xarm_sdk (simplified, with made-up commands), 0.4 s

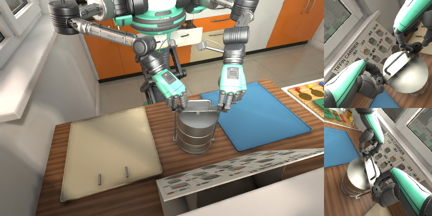R 593 -149 207, 0 1 -100, 90 44 0, 21, tips 15 27 125, 24 63 126, 6 63 125, -10 41 60, -21 40 54. L 650 1 206, 0 2 -100, -86 51 1, 21, tips 16 -29 124, 24 -65 125, 6 -64 126, -9 -40 60, -21 -40 54. Base. Camera 987 -325 624, -68 22 -70, 35 94 -5
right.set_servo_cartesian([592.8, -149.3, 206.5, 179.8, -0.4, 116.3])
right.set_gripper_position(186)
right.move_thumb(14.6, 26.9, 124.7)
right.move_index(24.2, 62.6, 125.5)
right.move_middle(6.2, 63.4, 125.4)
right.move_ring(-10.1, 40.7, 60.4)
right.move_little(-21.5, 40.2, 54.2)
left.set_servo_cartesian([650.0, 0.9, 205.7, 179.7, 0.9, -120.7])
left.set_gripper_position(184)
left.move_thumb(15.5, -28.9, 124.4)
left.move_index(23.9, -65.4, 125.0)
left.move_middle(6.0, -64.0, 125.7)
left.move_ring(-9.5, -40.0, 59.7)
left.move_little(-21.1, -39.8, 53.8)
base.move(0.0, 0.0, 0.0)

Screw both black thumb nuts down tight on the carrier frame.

right.set_servo_cartesian([592.5, -149.6, 207.1, 179.8, 0.0, 76.3])
right.set_gripper_position(52)
right.move_thumb(15.7, 34.6, 122.7)
right.move_index(22.8, 58.4, 124.3)
right.move_middle(6.2, 58.9, 123.6)
right.move_ring(-9.9, 42.2, 57.5)
right.move_little(-21.5, 41.3, 52.8)
left.set_servo_cartesian([651.4, 0.1, 207.8, 180.1, 0.3, -160.9])
left.set_gripper_position(54)
left.move_thumb(15.1, -35.2, 123.0)
left.move_index(23.5, -62.1, 124.2)
left.move_middle(6.0, -60.0, 124.3)
left.move_ring(-10.5, -41.0, 57.7)
left.move_little(-20.7, -40.1, 53.6)
base.move(-0.1, 0.1, 0.0)
